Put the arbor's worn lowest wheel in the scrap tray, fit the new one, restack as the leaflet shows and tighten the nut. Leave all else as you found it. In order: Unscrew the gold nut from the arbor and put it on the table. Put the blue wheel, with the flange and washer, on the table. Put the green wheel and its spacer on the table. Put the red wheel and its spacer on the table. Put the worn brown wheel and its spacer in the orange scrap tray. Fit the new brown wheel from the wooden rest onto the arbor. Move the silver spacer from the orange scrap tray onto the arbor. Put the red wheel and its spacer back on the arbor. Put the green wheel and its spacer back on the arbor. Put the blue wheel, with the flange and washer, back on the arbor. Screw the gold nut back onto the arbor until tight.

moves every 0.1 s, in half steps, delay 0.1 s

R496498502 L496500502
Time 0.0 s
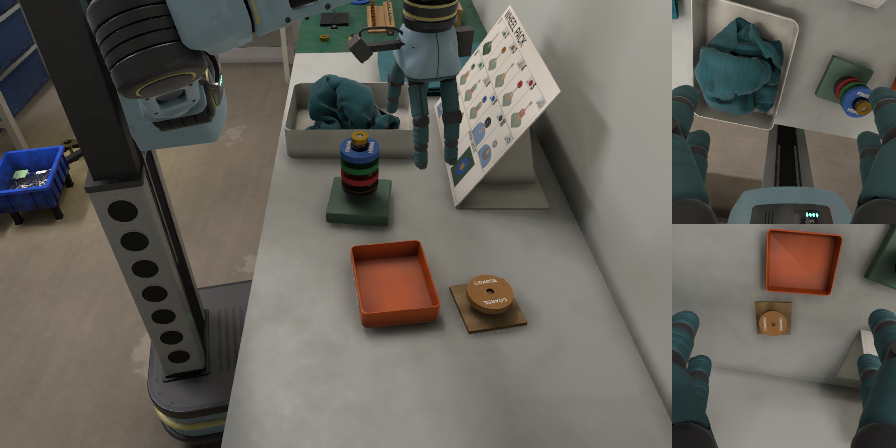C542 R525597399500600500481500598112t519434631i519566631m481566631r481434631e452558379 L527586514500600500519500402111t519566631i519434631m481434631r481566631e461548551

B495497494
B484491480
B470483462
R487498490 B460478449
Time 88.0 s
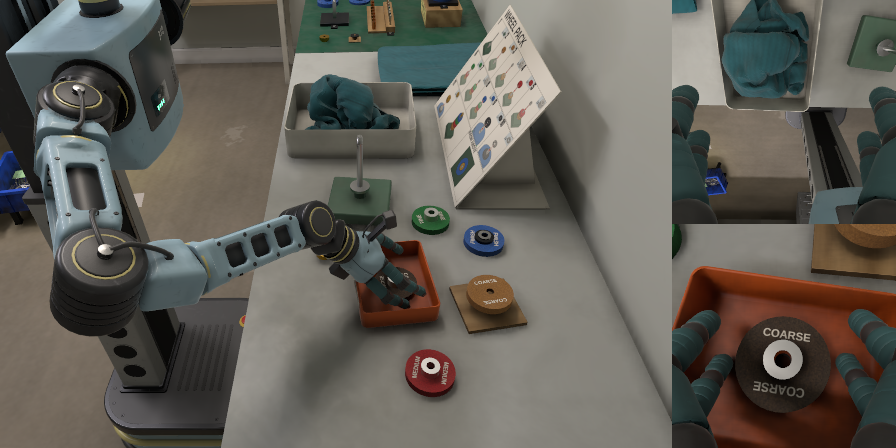C542 R523677409568571519527500404087t519449631i519552631m481549632r481451632e432612349 L510586528500600500499500400111t519566631i519434631m481434631r481566631e444551562

R506460499t500504500i500493501m500496500r500504500
R518450496t500515499i500477498m500478498r500522498
R546450490501496498500t500494499i500509499m500509499r500492499
R576460480501494498500m500510499
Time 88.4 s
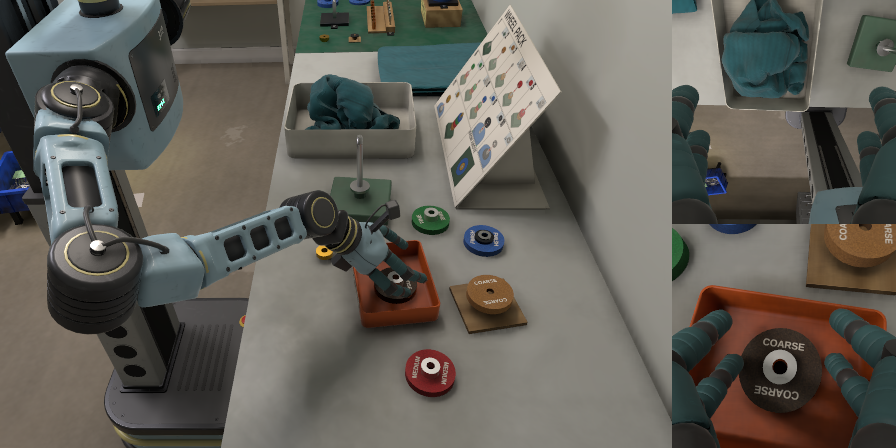C542 R525670408568571519527500404059t519460632i519536632m481536632r481463632e432611349 L510586528500600500499500400111t519566631i519434631m481434631r481566631e444551562

R602470473500492500500r500486499
R617478469500492500500i500508499m500507499
R620486469500492500500e571500542
R617492469501492498500e573500549
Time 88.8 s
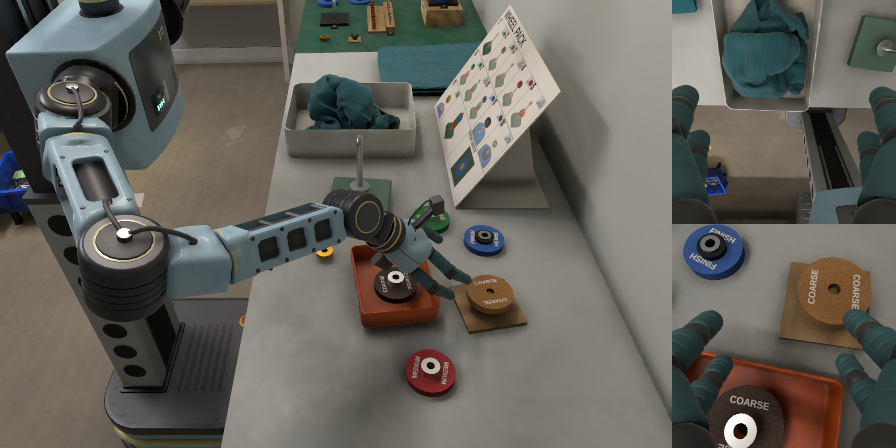C542 R542666404566571523532500405082t519451631i519549631m481549632r481451631e439610352 L510586528500600500499500400111t519566631i519434631m481434631r481566631e444551562

R602494473500492497500
R580496478500494497500
R552496485
hold
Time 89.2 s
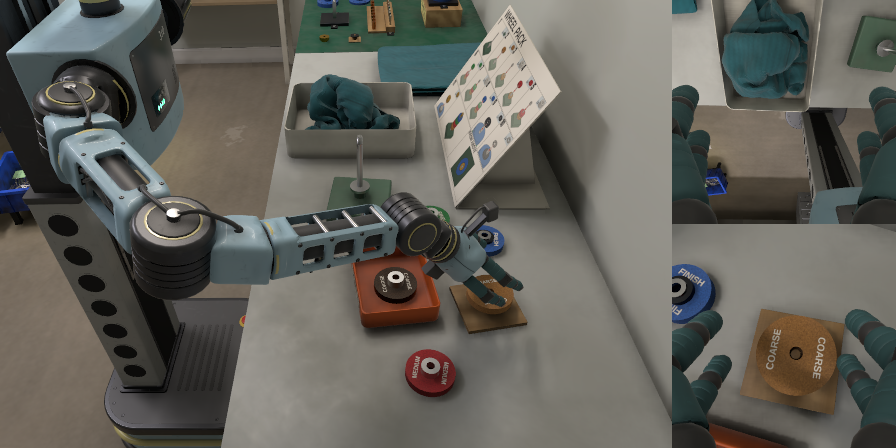C542 R559665400565571526537501407083t519450631i519550631m481549631r481451631e451610360 L510586528500600500499500400111t519566631i519434631m481434631r481566631e444551562

hold
hold
hold
hold
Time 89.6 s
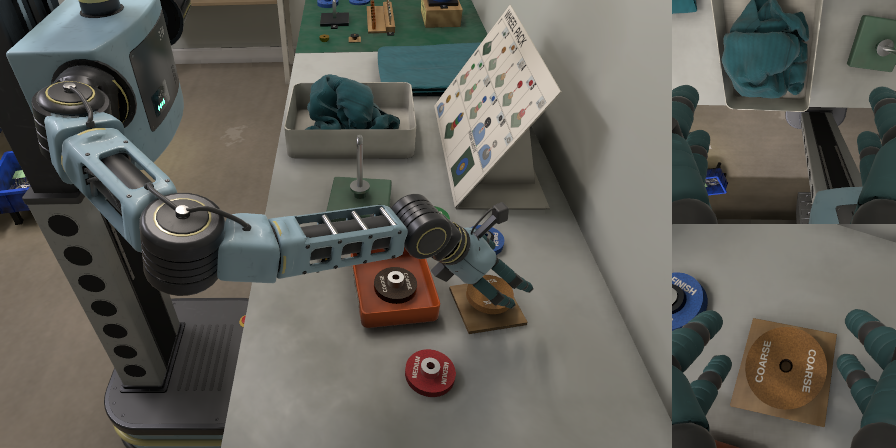C542 R561665399566571526537500407083t519450631i519550631m481549631r481451631e453611362 L510585528500600500499500400111t519566631i519434631m481434631r481566631e444551562

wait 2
R497512500
R498524499
R498534499
R497532500
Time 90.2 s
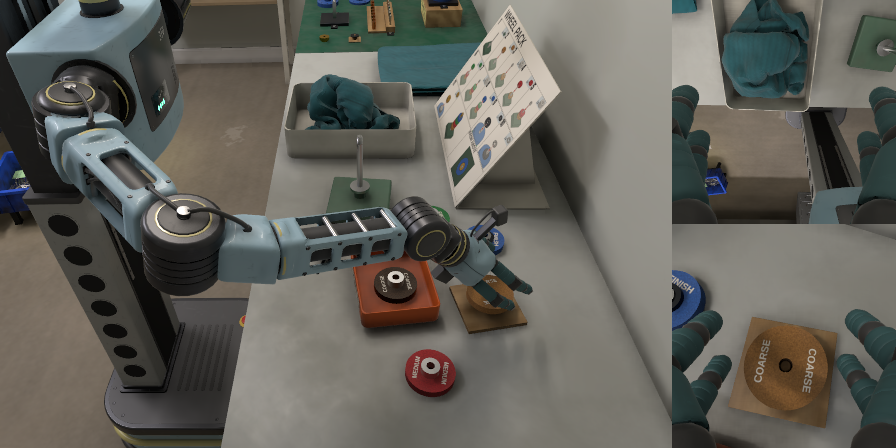C542 R561667399566571526536500407083t519450631i519550631m481549631r481451631e453612363 L510586528500600500499500400111t519566631i519434631m481434631r481566631e444551562

R497520500
hold
hold
hold
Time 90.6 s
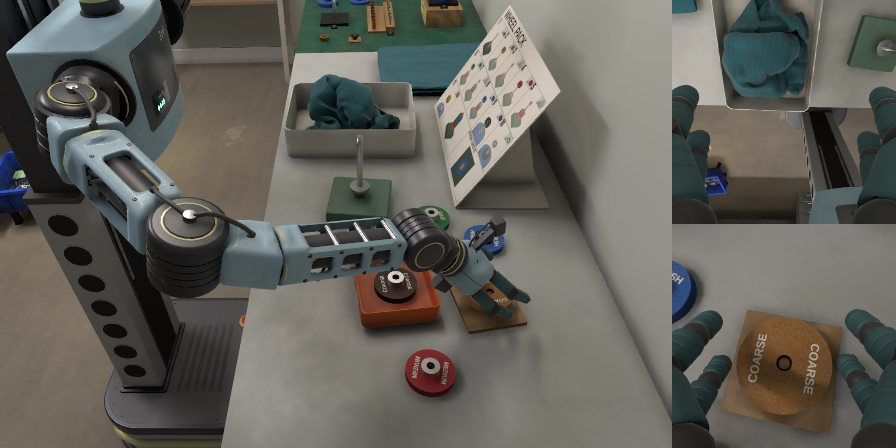C542 R561671398566571526536500407083t519450631i519550631m481549631r481451631e453613363 L510586528500600500499500400111t519566631i519434631m481434631r481566631e444551562

Rm500492500r500508500
Rm500483501r500517501
Rm500487502r500513502
Rm500489502r500511502
Rm500488501r500511501
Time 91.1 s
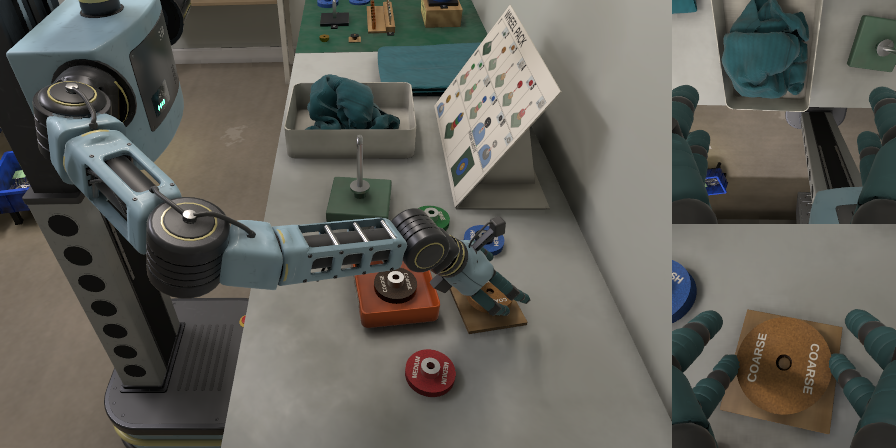C542 R561671398566571526536500407083t519450631i519550631m481541632r481459632e453613363 L510586528500600500499500400111t519566631i519434631m481434631r481566631e444551562

Rm500487500r500512501
R499500502r500512500
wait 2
R499482502
R498464503
R488448516500502500500
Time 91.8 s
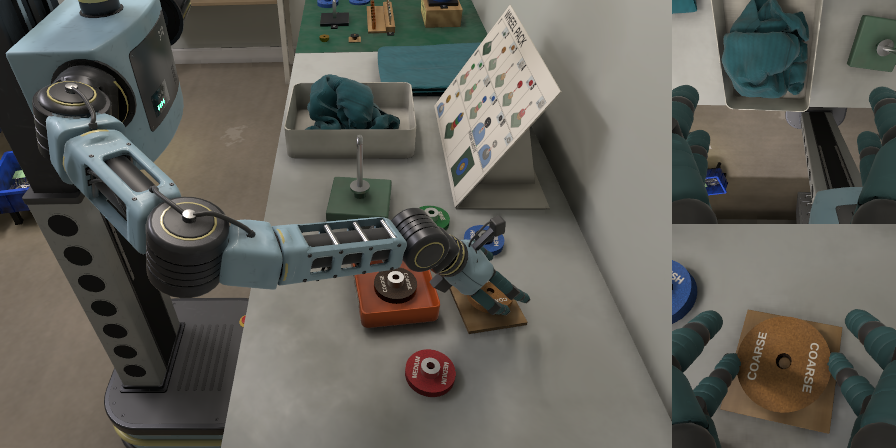C542 R561671398566571526536500407083t519450631i519550631m481541633r481459633e453613363 L510586528500600500499500400111t519566631i519434631m481434631r481566631e444551562

R473444532500504500500
R454438556500508500500
R440434575500512500500
R432432589500516500500
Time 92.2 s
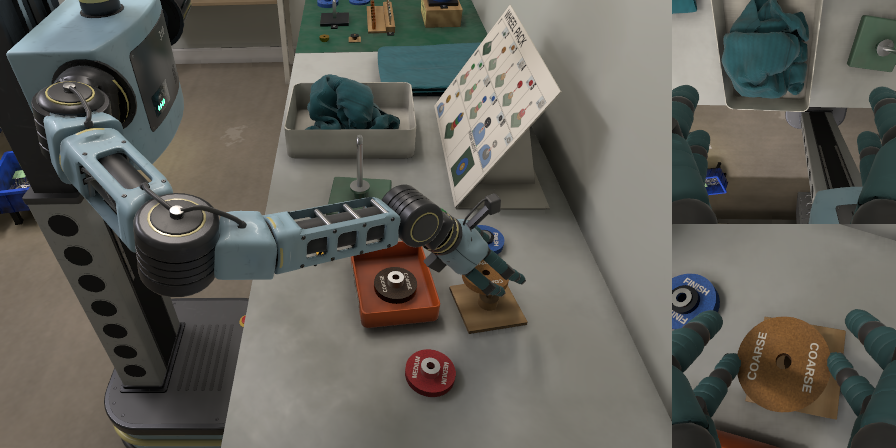C542 R558662403566571525534500406083t519450631i519550631m481541633r481459633e451609361 L510586528500600500499500400111t519566631i519434631m481434631r481566631e444551562

R427432595500516500500
R424432598500516500500
R423434600500516500500
R422436601500516500500
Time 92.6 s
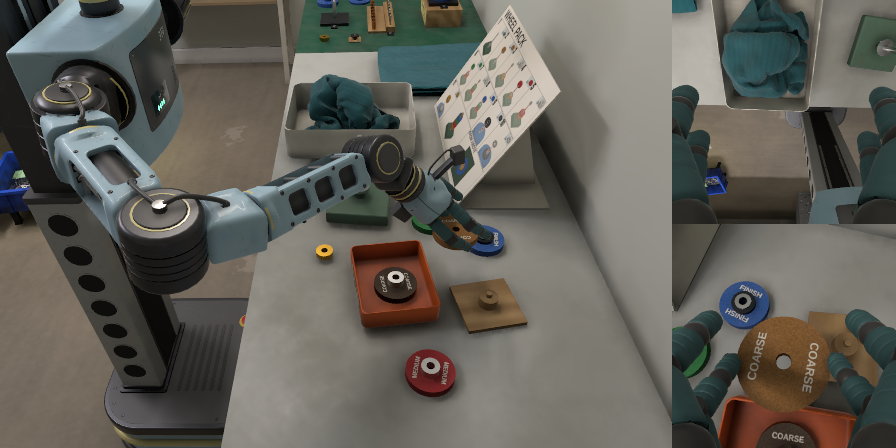C542 R546651418568571518526500403083t519450631i519550631m481541633r481459633e450606359 L510586528500600500499500400111t519566631i519434631m481434631r481566631e444551562

R423438603500516500500e537478531
R421442603500516500500e545478543
R421442603500516500500e553474553
R419446605499516502500
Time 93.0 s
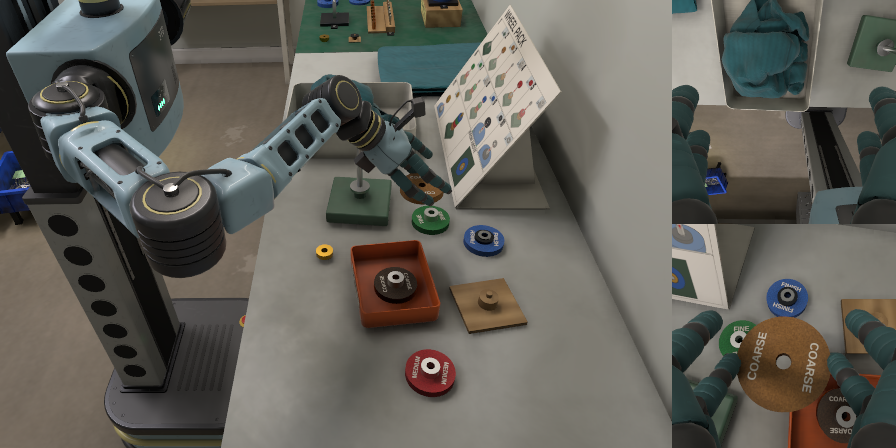C542 R533640435570570512516500401083t519450631i519550631m481541633r481459633e455603363 L510586528500600500499500400111t519566631i519434631m481434631r481566631e444551562

R419450605499516502500
R419456605499518502500
R419462602500518500500
R429478589500514500500
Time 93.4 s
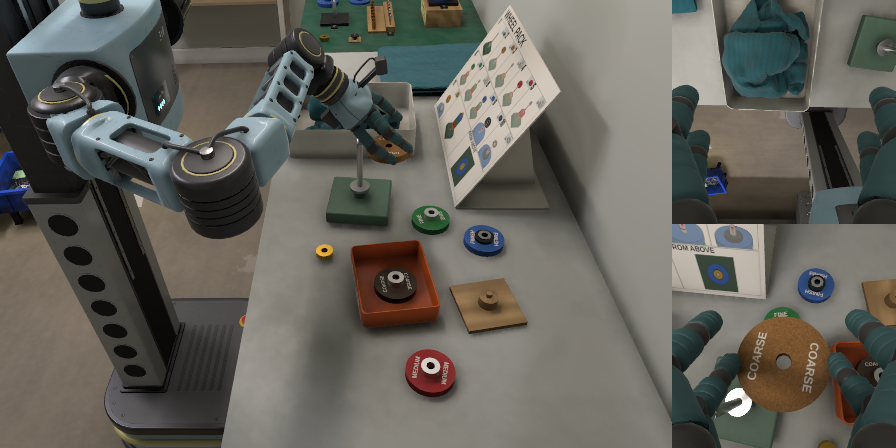C542 R520632452571571504507500400083t519450631i519550631m481541633r481459633e465599375 L510586528500600500499500400111t519566631i519434631m481434631r481566631e444552562

R442494572500512500500
R462514546
R479526524
R491524508
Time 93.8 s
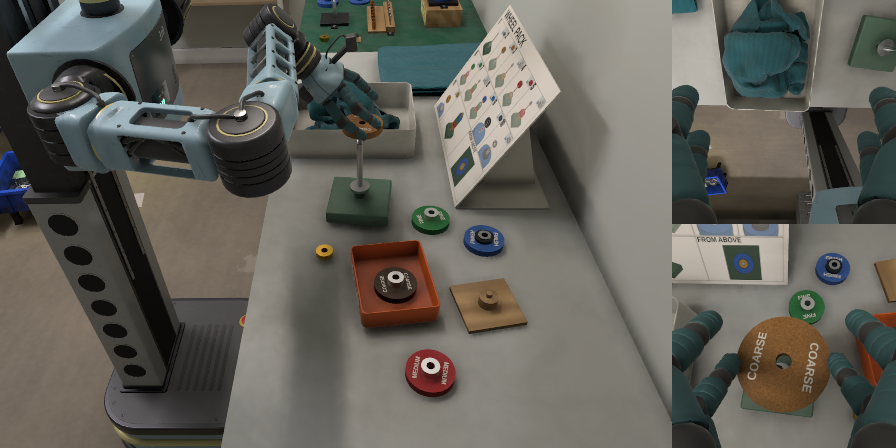C542 R510630465571570499499500400083t519450631i519550631m481541633r481459633e471597390 L510586528500600500499500400111t519566631i519434631m481434631r481566631e444552562

R494514501502500501500
hold
hold
R498498499
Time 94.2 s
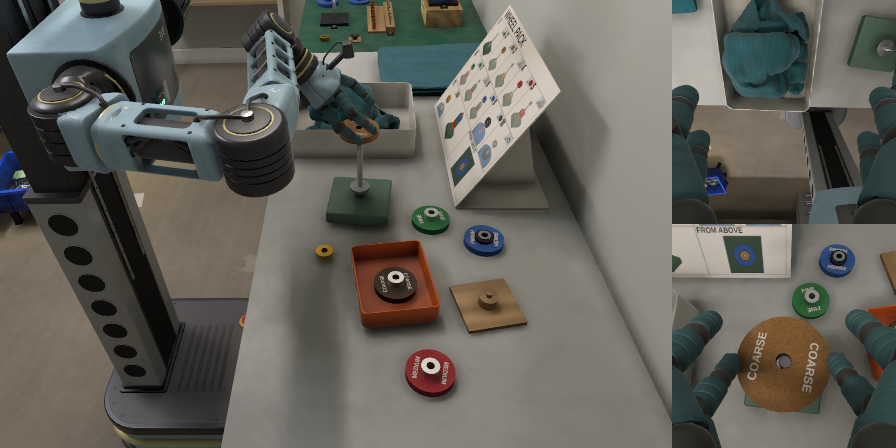C542 R509633466571571499498500400083t519450631i519550631m481541633r481459633e472598391 L510586528500600500499500400111t519566631i519434631m481434631r481566631e444552562

hold
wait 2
R498500496
hold
hold
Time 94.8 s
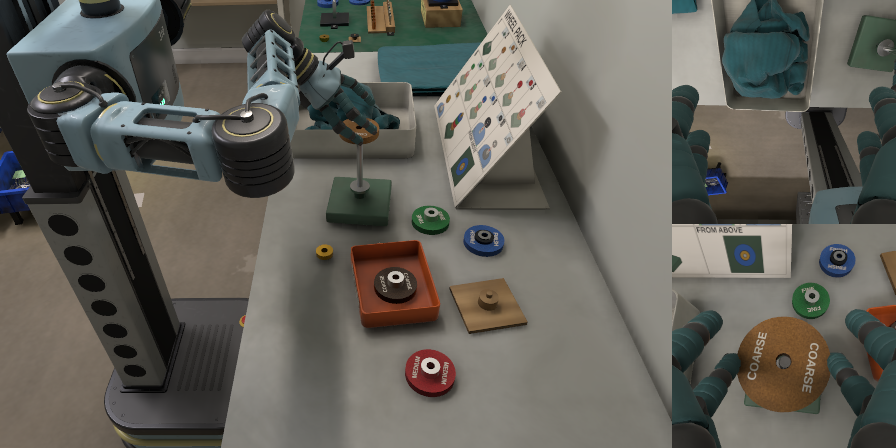C542 R509633466571571499498500400083t519450631i519550631m481541633r481459633e472598391 L510586528500600500499500400111t519566631i519434631m481434631r481566631e444552562

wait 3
R500500497
R501504498
R500508497
R498510499
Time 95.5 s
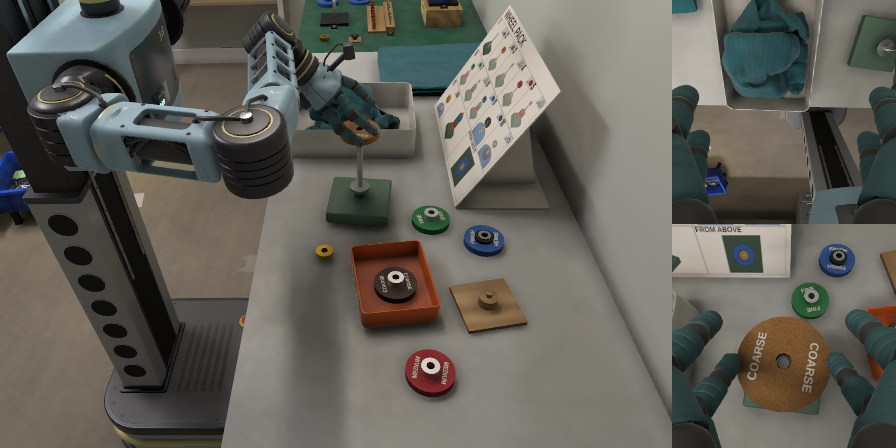C542 R509634466571571499498500400083t519450631i519550631m481541633r481459633e472599390 L510586528500600500499500400111t519566631i519434631m481434631r481566631e444552562

R498512499
R497512500
R497512500
R497512498
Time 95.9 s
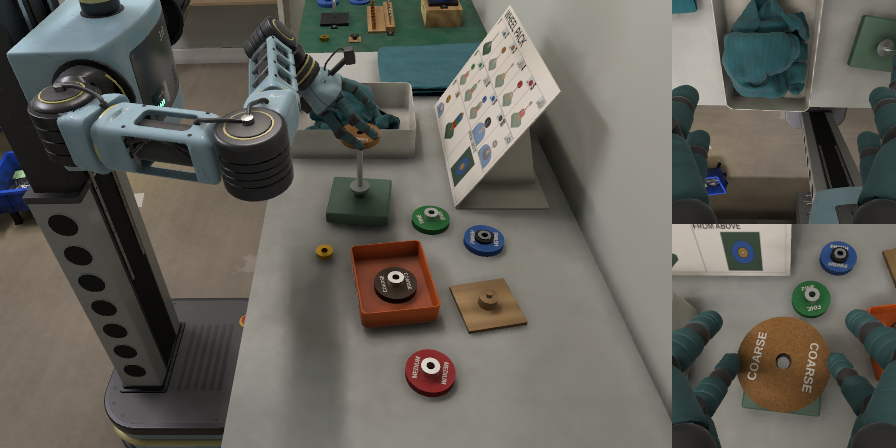C542 R509636466571571499498500400083t519450631i519550631m481541633r481459633e472599390 L510586528500600500499500400111t519566631i519434631m481434631r481566631e444552562

R497512498
R497512498
R498512499
hold
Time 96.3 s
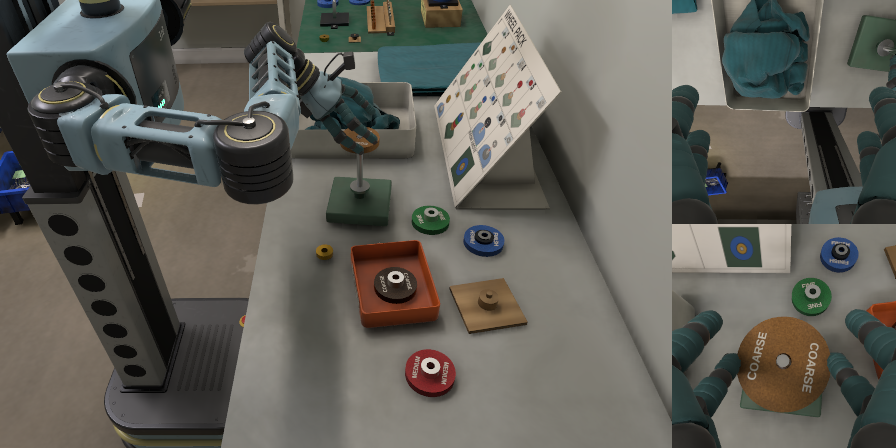C542 R509638466571571499498500400083t519450631i519550631m481541633r481459633e472601390 L510586528500600500499500400111t519566631i519434631m481434631r481566631e444552562

R498504499
hold
hold
hold
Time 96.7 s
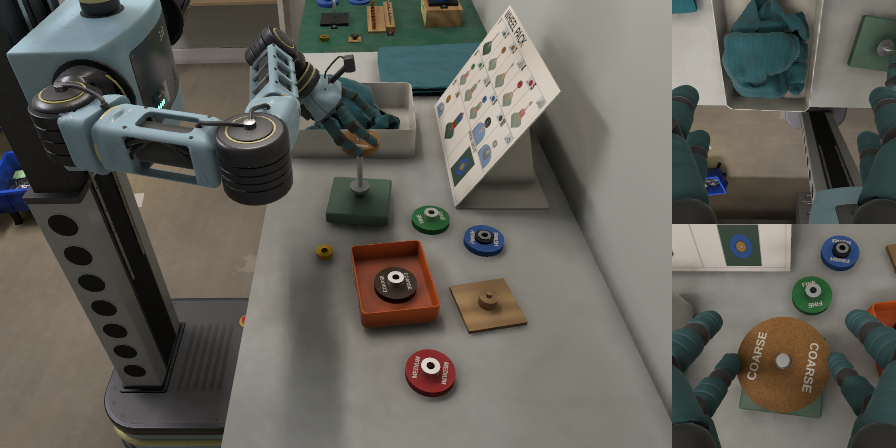C542 R509639466571571499498500400083t519450631i519550631m481541633r481459633e472601390 L510586528500600500499500400111t519566631i519434631m481434631r481566631e444552562

R497520500
R497542500
R498574499
R497596498
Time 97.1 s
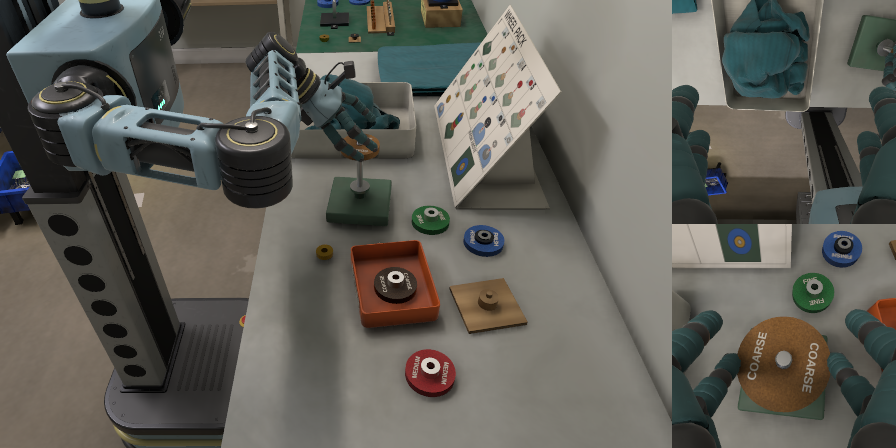C542 R509644466571571499498500400083t519450631i519550631m481541633r481459633e472602390 L510586528500600500499500400111t519566631i519434631m481434631r481566631e444552562

R497598498
R497588498
R498564499
R496544499
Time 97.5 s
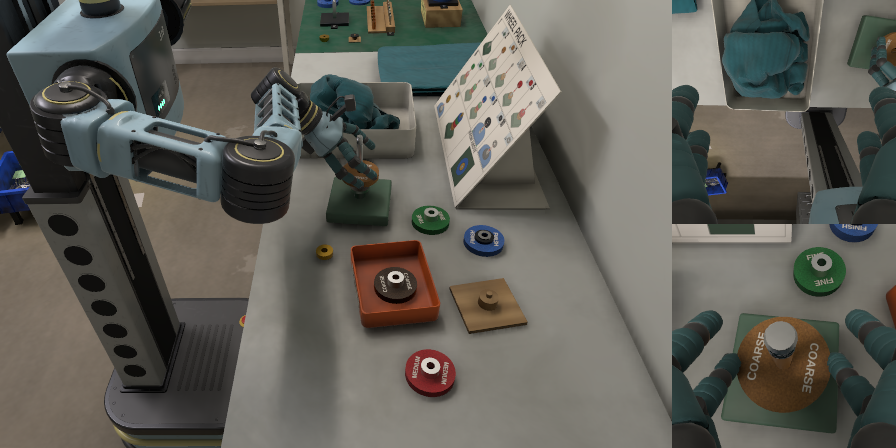C542 R509660466571571499498500400083t519450631i519550631m481541633r481459633e471610391 L510586528500600500499500400111t519566631i519434631m481434631r481566631e444552562

R497522500
hold
hold
hold
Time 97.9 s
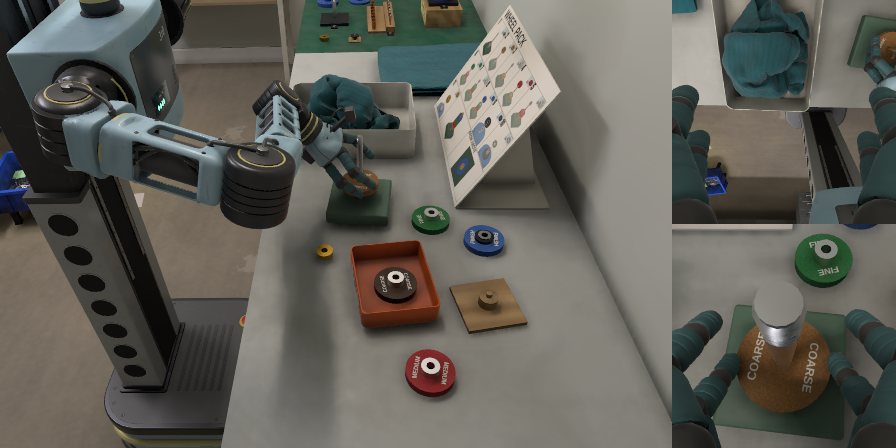C542 R509664466571571499498500400083t519450631i519550631m481541633r481459633e471612391 L510586528500600500499500400111t519566631i519434631m481434631r481566631e444552562

Rm500491500r500509500
Rm500497500r500503500
Rt500499500i500501500m500501500r500499500
Rt500496500i500504500m500503500r500497500
Rt500495500i500505500m500504500r500496500
hold
Rm500506500r500495500
Rm500507499r500494499
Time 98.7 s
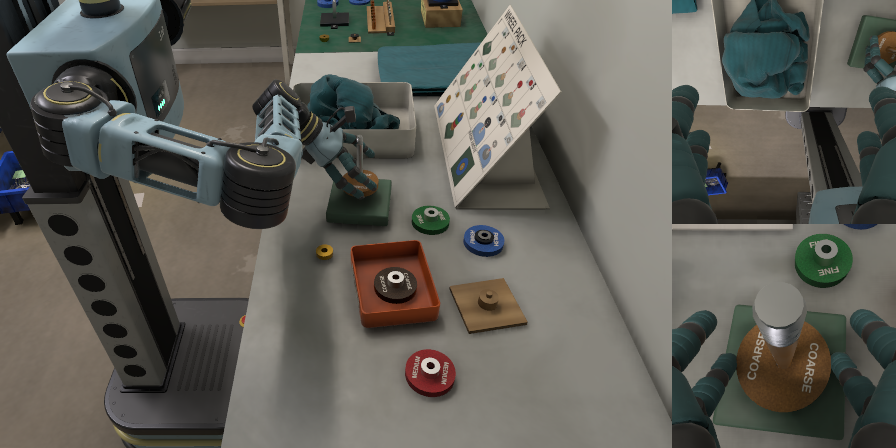C542 R509664466571571499498500400091t519446631i519554631m481544633r481455633e471612391 L510586528500600500499500400111t519566631i519434631m481434631r481566631e444552562

Rm500508498r500493498
Rm500506498r500494498
hold
Rm500503499r500497499
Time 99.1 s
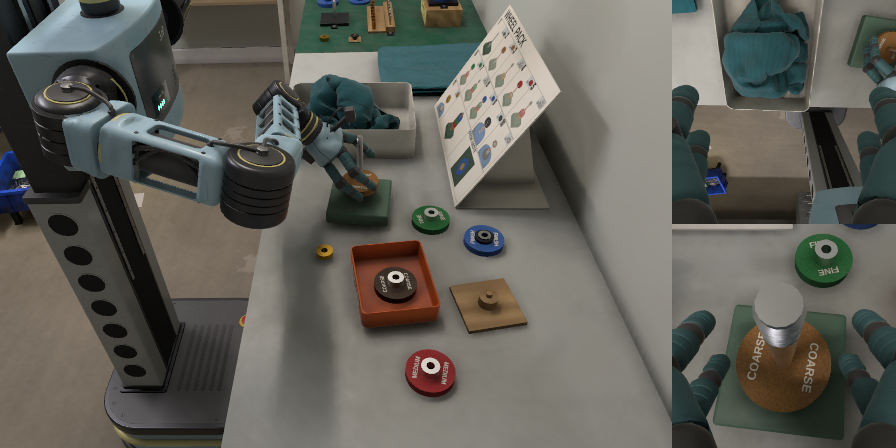C542 R509664466571571499498500400092t519445631i519554631m481552632r481448632e471612391 L510586528500600500499500400111t519566631i519434631m481434631r481566631e444552562

hold
hold
R498482499t500505500i500495500m500496500r500504500
R498462499m500495500r500505500
R498426496i500495500
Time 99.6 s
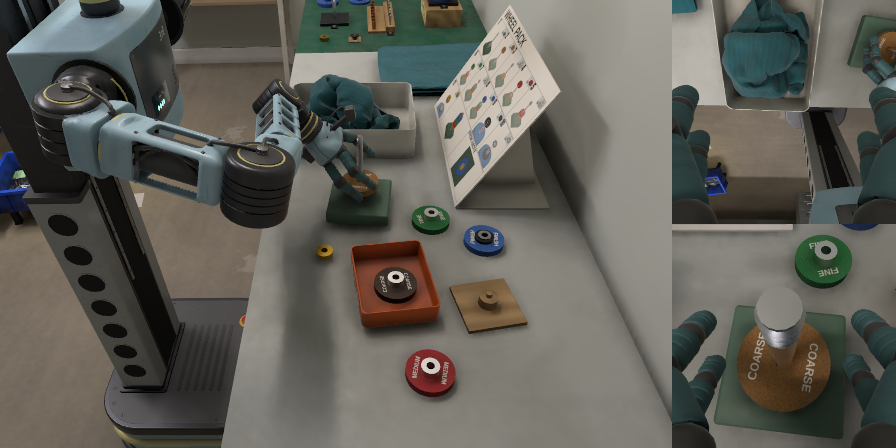C542 R509662466571571499498500400089t519448631i519553631m481553631r481447631e471612391 L510586528500600500499500400111t519566631i519434631m481434631r481566631e444552562

R499398492t500503501i500495501m500495501r500505501
R502376484500498500500t500501500i500499500m500499500r500501500
R505374474500496500500t500505500i500493500m500493500r500507500
R509390459498494499500t500509500i500487500m500487500r500513500
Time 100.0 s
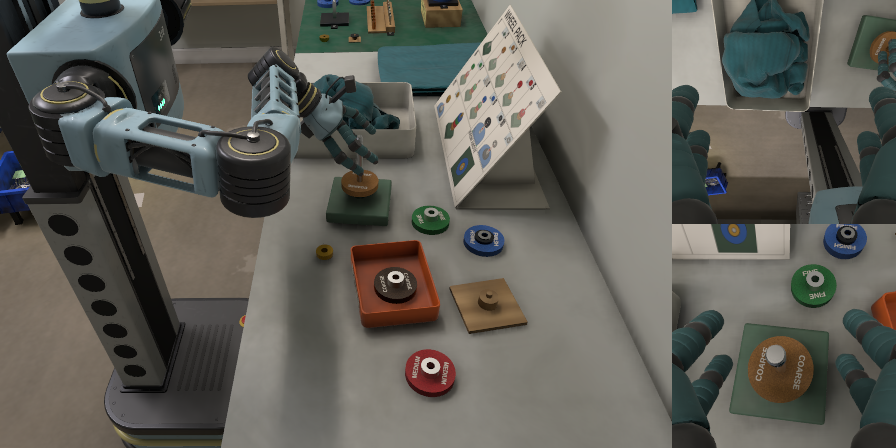C542 R510645464570571500499501400081t519451632i519548631m481548632r481451632e471605389 L510586528500600500499500400111t519566631i519434631m481434631r481566631e444552562

R511416443498492499500t500499500i500501500m500501500r500499500
R516454424500490500500
R521488407500488500500
R526524394500486500500
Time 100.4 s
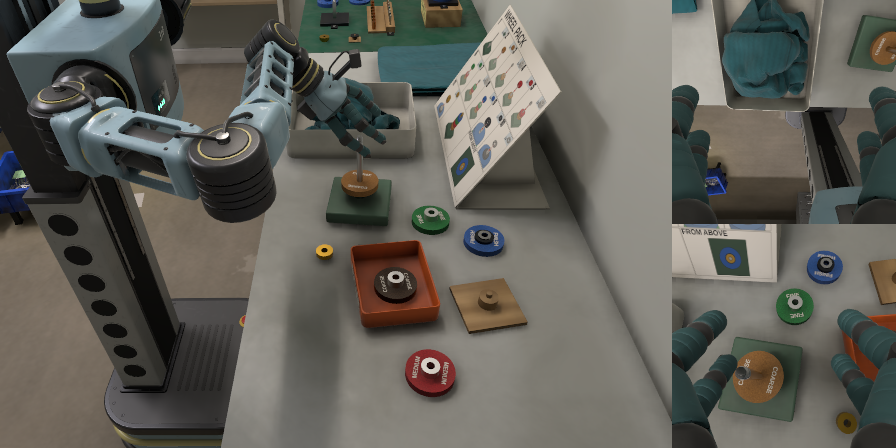C542 R512632455571571503504500400077t519452632i519546632m481546632r481454632e467598379 L510586528500600500499500400111t519566631i519434631m481434631r481566631e444552562

R527552387500484500500
R524574387500484500500e403528403
R524584390500484500500e404526418
R523590394498486499500e410520433
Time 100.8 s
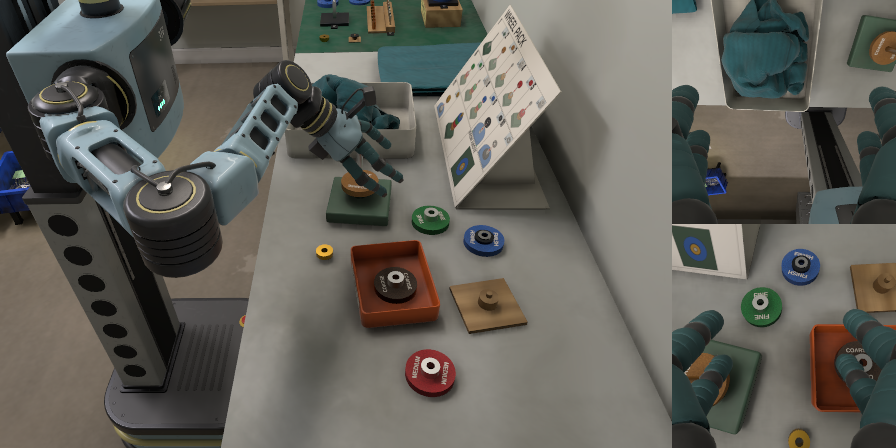C542 R517641436570571510514500401081t519451631i519548631m481549631r481451632e453602361 L510586528500600500499500400111t519566631i519434631m481434631r481566631e444552562

R522594396498486499500
R523592399500486500500
R520586402500486500500
R517568419500488500500
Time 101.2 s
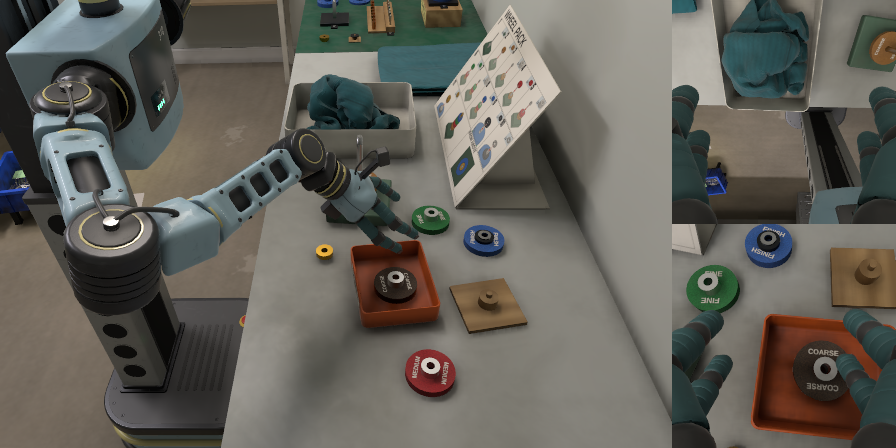C542 R521657419569571516522500403081t519451631i519548631m481549631r481451632e438606351 L510586528500600500499500400111t519566631i519434631m481434631r481566631e444552562

R512550439500492500500
R507526465
R502512484
hold
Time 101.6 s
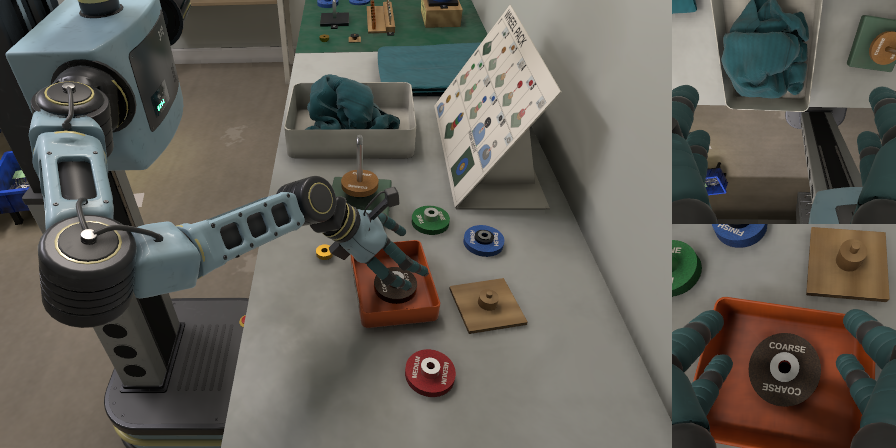C542 R524666409568571519527500404081t519451631i519548631m481549631r481451632e432607348 L510586528500600500499500400111t519566631i519434631m481434631r481566631e444552562

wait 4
R498498503
hold
R498498503
hold
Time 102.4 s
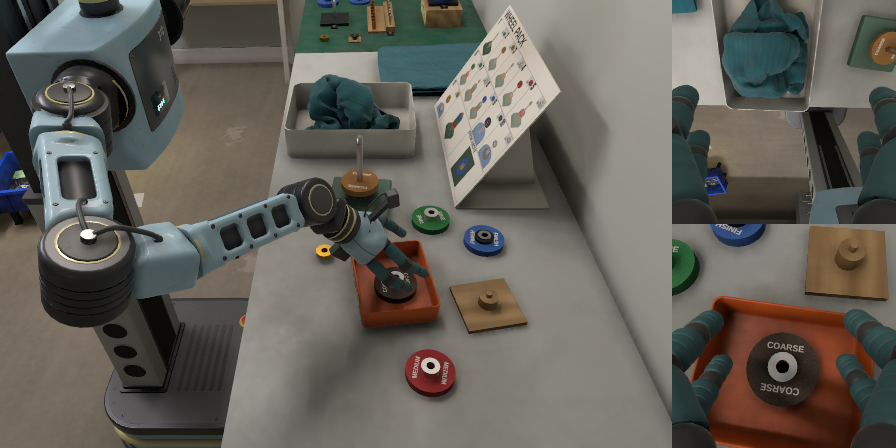C542 R524666409568571519527500404081t519451631i519548631m481549631r481451632e432607348 L510586528500600500499500400111t519566631i519434631m481434631r481566631e444551562

hold
R498514503t500511500i500489500m500489500r500511500
R498528503
R498540503t500511500i500489500m500489500r500511500
R499540502t500511499i500489499m500489499r500511499
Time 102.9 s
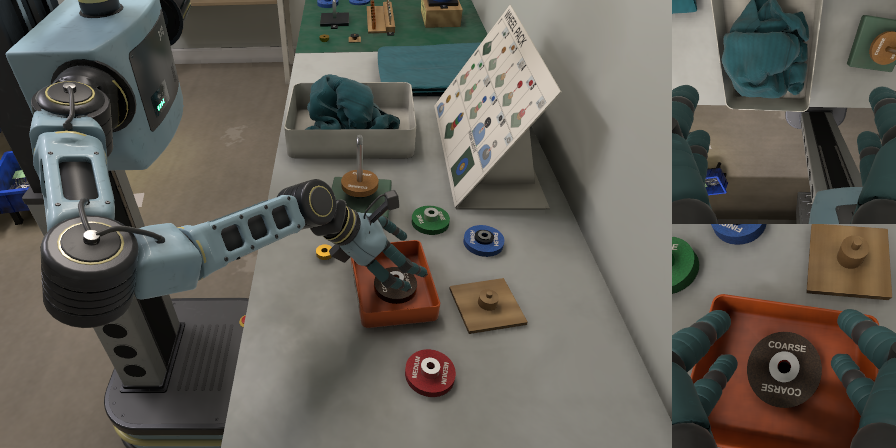C542 R524668409568571519527500404067t519459632i519542632m481542632r481458632e432607349 L510586528500600500499500400111t519566631i519434631m481434631r481566631e444551562

R498526503t500512500i500488500m500489500r500511500
Rt500512500i500488500m500488500r500512500
R497502500t500512500i500488500m500488500r500512500
Ri500488500m500487500r500513500
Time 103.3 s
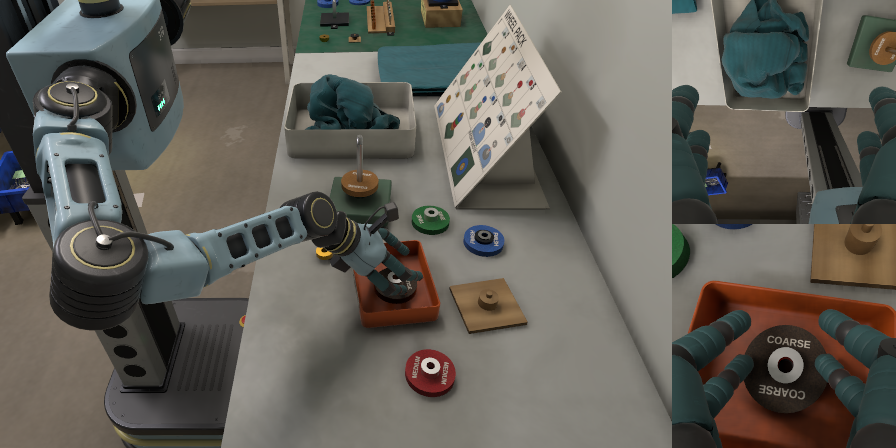C542 R524673409568571519527500404041t519472631i519530631m481530631r481470631e433609349 L510586528500600500499500400111t519566631i519434631m481434631r481566631e444551562

Rt500506500i500494500m500494500r500506500
Rt500504500i500494500m500494500r500506500
Rt500503499i500496498m500496498r500504498
Rt500506498i500491497m500490497r500510497
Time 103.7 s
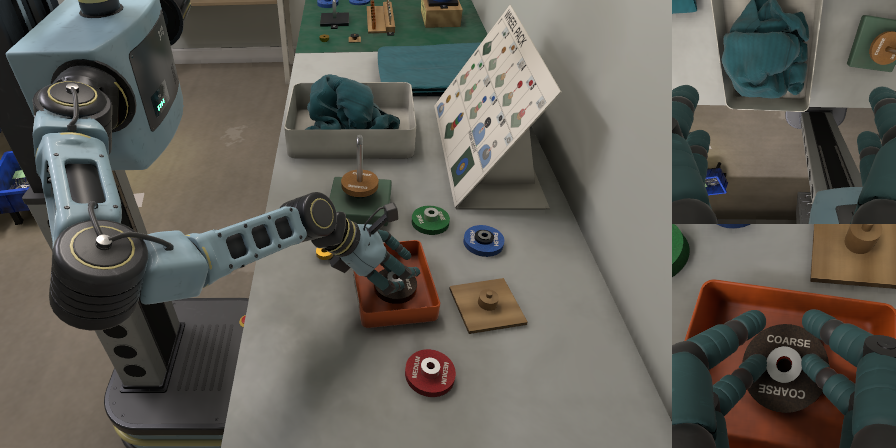C542 R523673409568571519527500404023t519481631i519520631m481521632r481479632e433609349 L510586528500600500499500400111t519566631i519434631m481434631r481566631e444551562

Rt500501500i500499500m500497500r500503500
Rm500497500r500503500
R497496500
R498480503m500496499r500504499
